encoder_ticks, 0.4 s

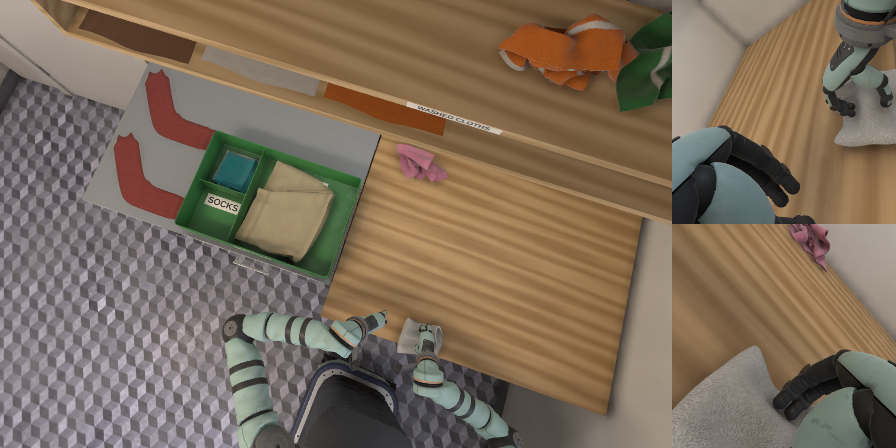R joints 50 32 -52 120 58 -120 109, 459 -58 806, 0 0 -100, 100 5 0, 38, tips 13 15 104, 17 65 105, 4 66 105. L joints 56 54 -36 129 88 -96 61, 450 107 923, 0 0 -100, -75 67 0, 18, tips 13 -24 104, 17 -55 105, 3 -55 105. Torso joints 191. Base. Camera 452 220 2073, 19 8 -98, 38 -93 0
2611,2412,1460,3417,2707,685,3286,38,13,15,104,17,65,105,4,66,105,2690,2667,1640,3521,3049,956,2743,18,13,-24,104,17,-55,105,3,-55,105,191,0,0,2048

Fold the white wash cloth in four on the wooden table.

2609,2412,1461,3422,2710,677,3291,37,13,15,104,17,64,105,4,65,105,2690,2667,1639,3521,3049,956,2743,18,13,-24,104,17,-55,105,4,-55,105,191,0,0,2048
